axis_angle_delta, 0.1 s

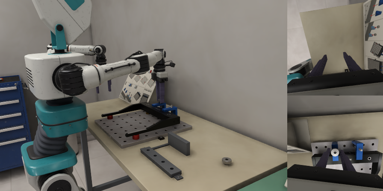R 594 -13 965, 0 0 -100, -26 -97 0, 43. L 388 325 996, 0 0 -100, 100 -5 0, 69. Base. Camera -185 -1121 1337, 50 83 -24, 85 -53 -5

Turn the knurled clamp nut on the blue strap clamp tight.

right rotation: 0.00 0.00 1.00 27.0
base: 0.0 0.0 0.0
